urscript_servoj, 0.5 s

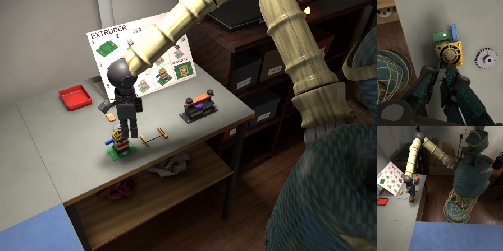R joints 142 38 24 114 -59 -54 -160, 674 -291 102, 1 0 -100, 37 -93 0, 14. Torso joints 557. Base. Camera 293 447 895, 17 -71 -68, -97 -26 2
servoj([2.4870, 0.6710, 0.4158, 1.9859, -1.0323, -0.9505, -2.7976])
rq_move(223)
set_torso([0.557])
set_base([0.000, 0.000, 0.0000])

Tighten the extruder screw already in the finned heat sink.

servoj([2.5326, 0.5073, 0.2887, 1.9800, -0.8490, -0.8192, -2.0627])
rq_move(255)
set_base([0.000, 0.000, 0.0001])
